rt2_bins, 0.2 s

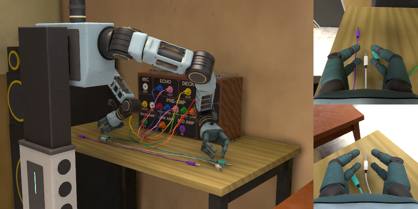R 333 -465 63, -47 -67 -57, -82 58 0, 24, tips 19 -20 131, 19 20 131, -19 20 131, -19 -20 131. L 307 156 64, -3 82 -57, 100 4 0, 24, tips 18 20 131, 19 -20 131, -19 -20 131, -19 20 131. Base. Camera -914 -1268 511, 73 66 -18, 67 -75 0

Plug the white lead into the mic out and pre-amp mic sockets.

0 128 128 122 128 128 127 201 128 128 128 128 128 128 128 128 128 128 128 128 128 128 121 128 128 128 200 128 128 128 128 128 128 128 128 128 128 128 128 128 128 128
